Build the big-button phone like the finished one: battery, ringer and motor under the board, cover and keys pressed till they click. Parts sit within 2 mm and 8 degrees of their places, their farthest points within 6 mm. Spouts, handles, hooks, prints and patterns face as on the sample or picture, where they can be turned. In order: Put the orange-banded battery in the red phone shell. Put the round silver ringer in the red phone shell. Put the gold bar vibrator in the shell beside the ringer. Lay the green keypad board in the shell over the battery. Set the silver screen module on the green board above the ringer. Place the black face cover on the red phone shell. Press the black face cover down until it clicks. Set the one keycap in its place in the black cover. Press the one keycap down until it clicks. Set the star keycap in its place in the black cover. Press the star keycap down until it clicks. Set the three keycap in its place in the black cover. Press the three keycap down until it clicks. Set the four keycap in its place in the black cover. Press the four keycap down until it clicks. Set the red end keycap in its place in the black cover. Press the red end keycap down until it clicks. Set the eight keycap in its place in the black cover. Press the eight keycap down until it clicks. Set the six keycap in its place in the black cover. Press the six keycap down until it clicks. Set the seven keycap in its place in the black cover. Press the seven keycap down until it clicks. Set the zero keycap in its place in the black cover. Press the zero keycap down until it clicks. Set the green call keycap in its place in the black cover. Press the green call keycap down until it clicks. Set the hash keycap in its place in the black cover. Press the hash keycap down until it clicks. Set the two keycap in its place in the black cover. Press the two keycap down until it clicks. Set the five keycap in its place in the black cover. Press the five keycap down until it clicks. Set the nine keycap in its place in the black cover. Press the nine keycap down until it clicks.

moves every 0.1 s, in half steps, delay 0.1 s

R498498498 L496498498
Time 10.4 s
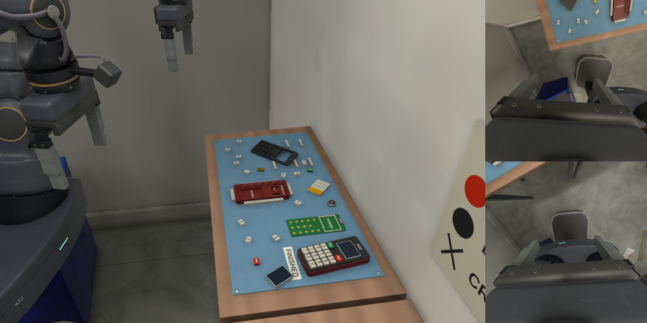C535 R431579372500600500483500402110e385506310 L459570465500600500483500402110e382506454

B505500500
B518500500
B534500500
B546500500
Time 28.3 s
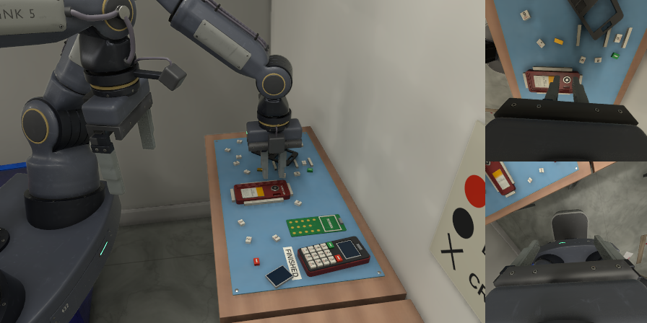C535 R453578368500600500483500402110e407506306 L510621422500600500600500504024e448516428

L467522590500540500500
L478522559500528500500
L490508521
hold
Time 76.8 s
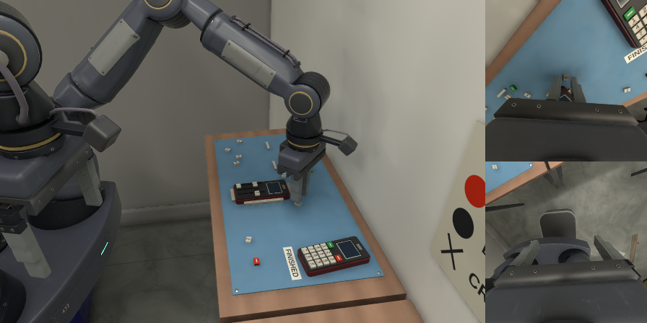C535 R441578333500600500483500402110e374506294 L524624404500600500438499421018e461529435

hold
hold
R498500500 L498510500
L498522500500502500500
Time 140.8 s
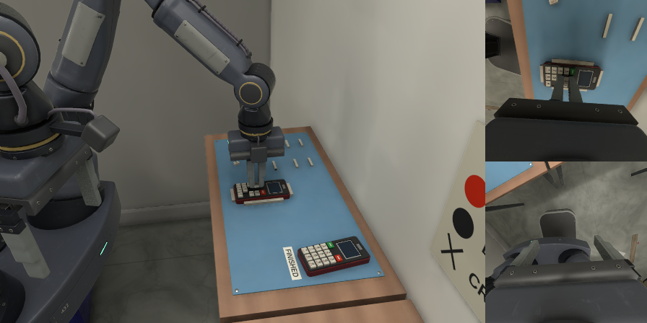C535 R441578333500600500483500402110e374506294 L501623413500600500599500512009e443513428

L498504500
L498508498
L496510498
L496508500500500500505
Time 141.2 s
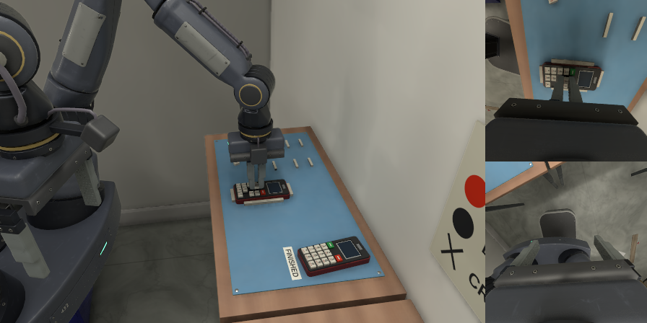C535 R441578333500600500483500402110e374506294 L501624413500600500599500512009e444514428

hold
hold
hold
hold
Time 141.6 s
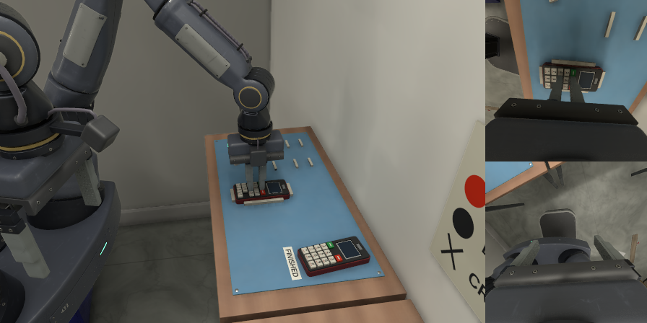C535 R441578333500600500483500402110e374506294 L501625413500600500599500512014e444514428

hold
L498494500
L500490500
L512492501500500496500
L520498503500500494500
L516508503500500494500
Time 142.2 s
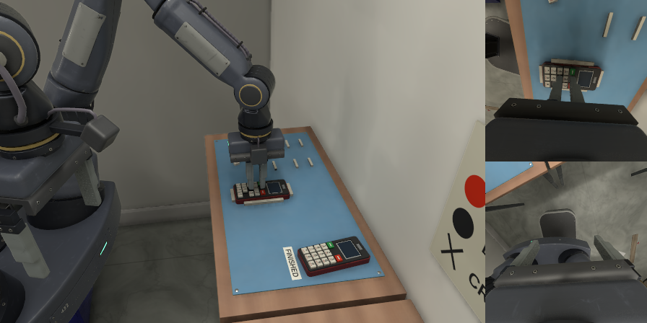C535 R441578333500600500483500402110e374506294 L502624413501600500599499512014e444514428

L506516500
L498524500
L498536500
L496536500
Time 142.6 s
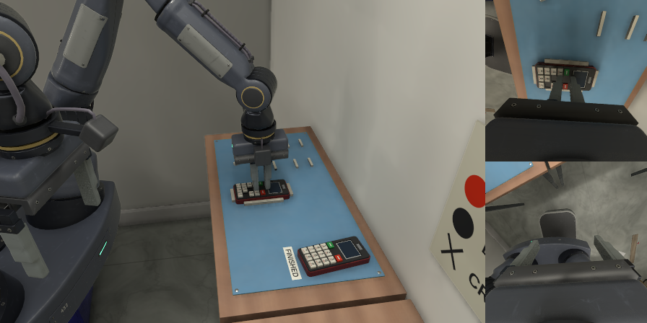C535 R441578333500600500483500402110e374506294 L504625413504600500599496512014e445514427

hold
hold
hold
L496508502
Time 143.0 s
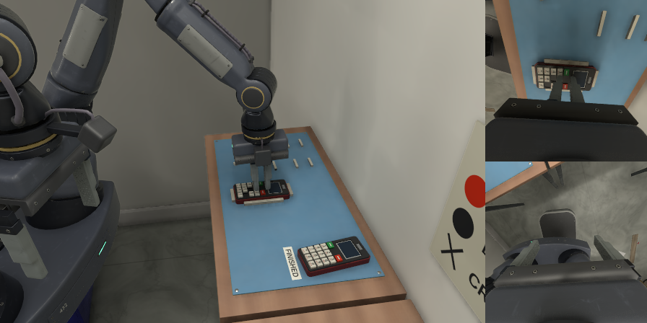C535 R440579333500600500483500402110e374506294 L504625413504600500599496512014e446515427

L496482504502500500508
L488470525502498500500
L480464551500498500500
L468476584500498502500
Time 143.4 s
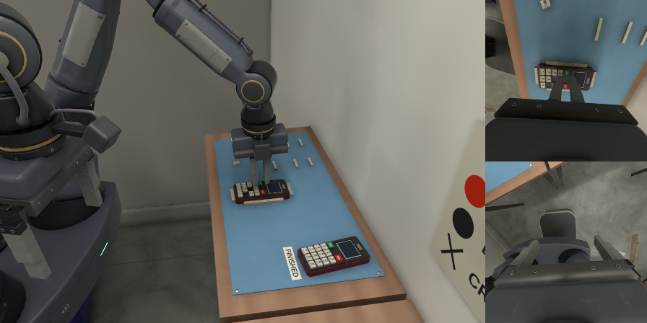C535 R441578333500600500483500402110e374506294 L503622417503600501599497513019e443513428

L462486608500498502500
L457496621500496504500
L457506617
L465520594500496502500
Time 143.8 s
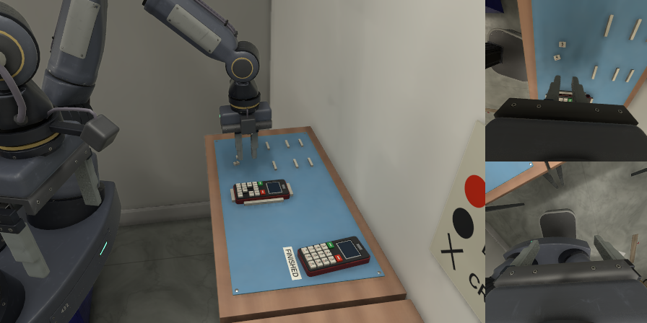C535 R441578333500600500483500402110e374506294 L495620439501600500599499514022e435511438

L475530568
L485522537500498502500
L493508514
hold
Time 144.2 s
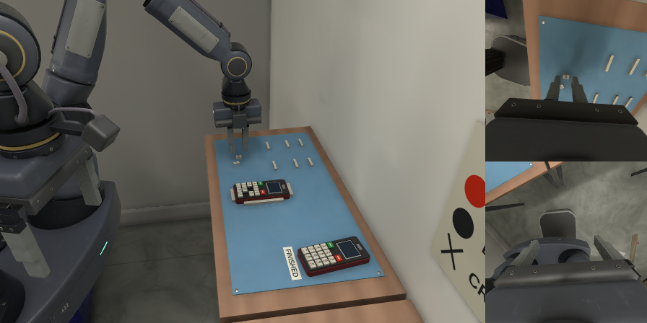C535 R441578333500600500483500402110e374506294 L491624451500600500599500516022e435512443

hold
L498510498
L498522500500502500500
L498526500
L498518500
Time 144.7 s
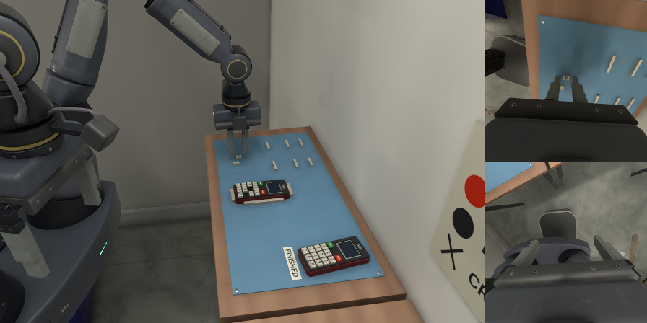C535 R441578333500600500483500402110e374506294 L491626451500600500599500516022e436512443

hold
hold
L498500498
L498500498500500500486
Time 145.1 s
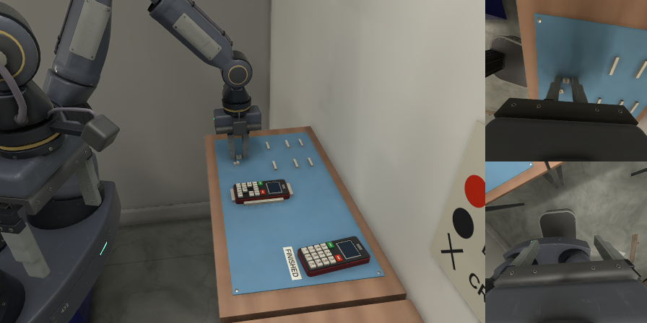C535 R441578333500600500483500402110e374506294 L491629451500600500599500515022e438513443

hold
L498498500
hold
hold
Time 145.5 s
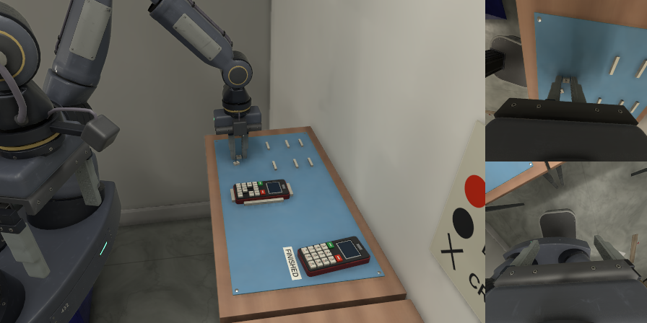C535 R441578333500600500483500402110e374506294 L491629451500600500599500515013e438513443

hold
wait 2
L498474500
L498452498500502498500
L501452490500514498500
